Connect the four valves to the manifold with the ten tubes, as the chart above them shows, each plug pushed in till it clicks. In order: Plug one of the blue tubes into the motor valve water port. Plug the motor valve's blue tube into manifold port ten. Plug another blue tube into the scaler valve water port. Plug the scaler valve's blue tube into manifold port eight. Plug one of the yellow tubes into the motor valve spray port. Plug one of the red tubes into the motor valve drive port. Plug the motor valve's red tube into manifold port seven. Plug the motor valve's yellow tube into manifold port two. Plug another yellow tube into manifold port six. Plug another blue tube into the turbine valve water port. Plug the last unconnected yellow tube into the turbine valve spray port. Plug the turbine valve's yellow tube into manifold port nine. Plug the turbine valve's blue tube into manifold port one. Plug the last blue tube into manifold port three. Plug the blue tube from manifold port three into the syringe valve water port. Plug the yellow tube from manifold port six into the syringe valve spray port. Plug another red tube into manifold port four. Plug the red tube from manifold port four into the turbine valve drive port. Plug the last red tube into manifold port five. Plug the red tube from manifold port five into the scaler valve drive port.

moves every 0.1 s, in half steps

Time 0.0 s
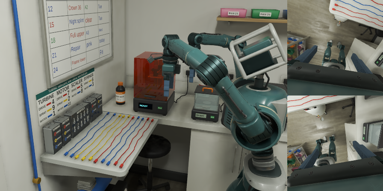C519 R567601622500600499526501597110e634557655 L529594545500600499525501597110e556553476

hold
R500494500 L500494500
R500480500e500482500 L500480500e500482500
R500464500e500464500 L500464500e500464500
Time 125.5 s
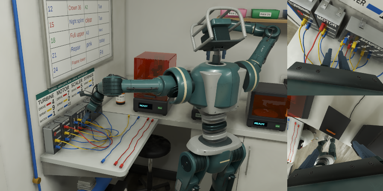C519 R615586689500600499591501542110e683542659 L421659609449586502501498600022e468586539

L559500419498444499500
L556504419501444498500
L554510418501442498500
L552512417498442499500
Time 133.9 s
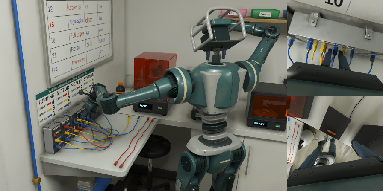C519 R614586690500600499591501542110e683542659 L414665639452586517531499595022e462613557

L571458510500528500500
L595472532500546500500
L605484547500556500500
L605490554500558500500
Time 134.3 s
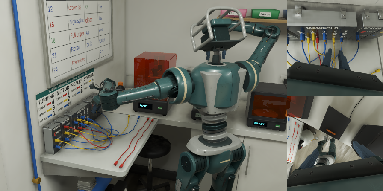C519 R615586689500600499591501542110e683542659 L432658644457585530557499582022e463608553

L602498559499558497500e498512515
L599504565499558497500e498526527
L599510569500558500500e499538537
L597514571500558500500e501546545
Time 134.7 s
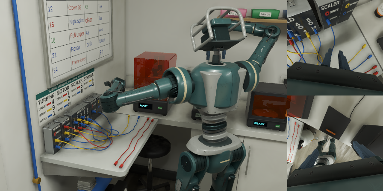C519 R615586689500600499591501542110e683542659 L453658657474586545586500551022e462613558

L596514570500556500500e503546553
L597518568501556498500e505544557
L595528562501558498500
L594538557500558500500
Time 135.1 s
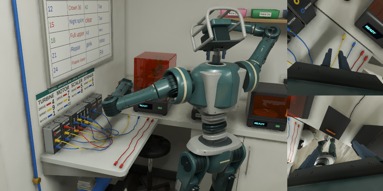C519 R615586690500600499591501542110e683542659 L474662672494585552599500512022e463622570

L593550551500556500500
L587556546500554500500
L563554543500542500500
L537546543500528500500
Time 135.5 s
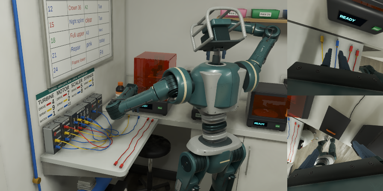C519 R615586689500600499591501542110e683542659 L491673682513586550597500475022e467631581

L515528530
L505512515501504498500
hold
hold
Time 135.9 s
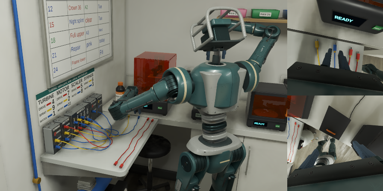C519 R615586690500600499591501542110e683542659 L493677687516585549595500469022e469634585

hold
L503514511500488500500
L506528520501478503500
L508536521501476503500
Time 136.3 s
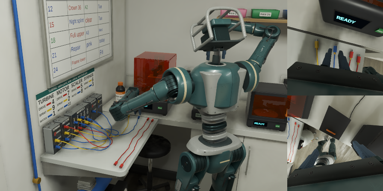C519 R615586689500600499591501542110e683542659 L494680689512585551597500476022e471636587

L507532516500478500500
L502528508
L501524503500496500500
L500520500
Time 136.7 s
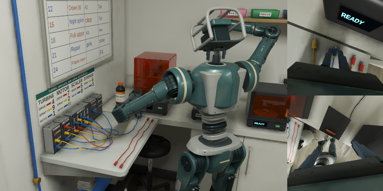C519 R615586689500600499591501542110e683542659 L495686691507585551599500486022e473639589

L500514500
hold
hold
hold
L500502500
